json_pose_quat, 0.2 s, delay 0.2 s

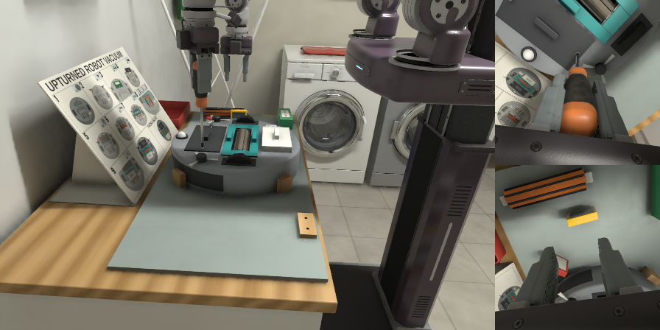R 459 -214 172, 0 0 -100, -100 2 0, 46. L 512 149 236, 0 0 -100, -49 87 0, 30. Base. Camera 386 914 436, 2 -89 -46, -100 -4 3
{"right": {"position": [0.459, -0.214, 0.172], "rotation": [0.001, 0.702, -0.712, -0.001], "gripper": 0.046}, "left": {"position": [0.512, 0.149, 0.236], "rotation": [0.000, -0.254, 0.967, 0.001], "gripper": 0.030}, "base": [0.000, 0.000, 0.000]}

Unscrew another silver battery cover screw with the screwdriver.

{"left": {"position": [0.514, 0.150, 0.234], "rotation": [0.000, -0.672, 0.740, 0.000], "gripper": 0.021}}
